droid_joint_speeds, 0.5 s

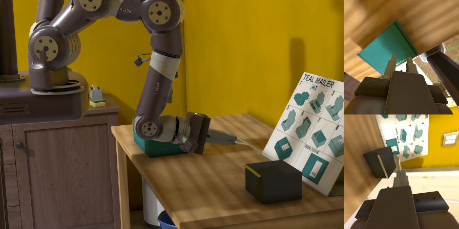R joints 25 45 44 108 -24 -91 -97, 499 -285 945, 96 0 -27, 27 -1 96, 0. L joints 4 13 48 87 0 30 -49, 450 216 961, 1 0 -100, -70 -71 -1, 30. Torso joints 775. Base. Camera 19 -1622 1322, 23 95 -21, 97 -25 -4

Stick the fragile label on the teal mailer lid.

[-0.02, 0.00, 0.00, 0.00, 0.02, 0.01, 0.00, 1.00, 0.01, 0.02, -0.01, -0.02, 0.01, 0.01, -0.02, 0.68, 0.000, -0.034, 0.136, -0.109]
